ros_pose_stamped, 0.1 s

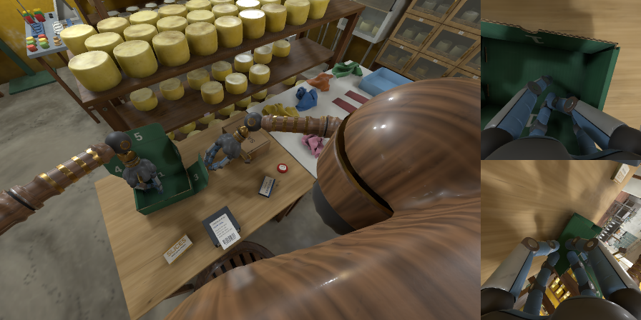R 547 -162 91, 8 76 -64, 32 59 74, 24, tips 0 -18 179, 23 3 181, 6 26 183, -18 0 179. L 597 133 37, -25 5 -97, -70 68 22, 0, tips 0 -25 161, 32 -5 189, -1 -30 188, -33 -3 190. Base. Camera 93 -40 814, 46 -29 -84, -53 -85 0
right_pose: {position: {x: 0.5469, y: -0.1618, z: 0.0911}, orientation: {x: -0.166, y: -0.891, z: -0.420, w: 0.033}}
right_gripper: {position: 0.0244}
right_thumb: {thumb_x: 0.0000, thumb_y: -0.0177, thumb_z: 0.1786}
right_index: {index_x: 0.0225, index_y: 0.0034, index_z: 0.1808}
right_middle: {middle_x: 0.0062, middle_y: 0.0263, middle_z: 0.1826}
right_ring: {ring_x: -0.0176, ring_y: -0.0002, ring_z: 0.1789}
left_pose: {position: {x: 0.5973, y: 0.1330, z: 0.0372}, orientation: {x: 0.394, y: -0.910, z: -0.072, w: 0.108}}
left_gripper: {position: 0.0000}
left_thumb: {thumb_x: 0.0000, thumb_y: -0.0248, thumb_z: 0.1614}
left_index: {index_x: 0.0321, index_y: -0.0048, index_z: 0.1890}
left_middle: {middle_x: -0.0009, middle_y: -0.0296, middle_z: 0.1879}
left_ring: {ring_x: -0.0330, ring_y: -0.0027, ring_z: 0.1899}
base: {forward: 0.0000, left: 0.0000, turn_left: 0.000}

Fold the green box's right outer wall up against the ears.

right_pose: {position: {x: 0.5481, y: -0.1389, z: 0.1068}, orientation: {x: -0.082, y: -0.900, z: -0.428, w: -0.003}}
right_gripper: {position: 0.0214}
right_thumb: {thumb_x: 0.0000, thumb_y: -0.0179, thumb_z: 0.1794}
right_index: {index_x: 0.0178, index_y: 0.0002, index_z: 0.1787}
right_middle: {middle_x: 0.0057, middle_y: 0.0227, middle_z: 0.1810}
right_ring: {ring_x: -0.0175, ring_y: -0.0003, ring_z: 0.1786}
left_pose: {position: {x: 0.5929, y: 0.1322, z: 0.0251}, orientation: {x: 0.391, y: -0.908, z: -0.071, w: 0.132}}
left_thumb: {thumb_x: 0.0000, thumb_y: -0.0260, thumb_z: 0.1603}
left_index: {index_x: 0.0318, index_y: -0.0046, index_z: 0.1891}
left_middle: {middle_x: -0.0009, middle_y: -0.0311, middle_z: 0.1874}
left_ring: {ring_x: -0.0425, ring_y: -0.0091, ring_z: 0.1918}
base: {forward: -0.0001, left: -0.0003, turn_left: 0.000}
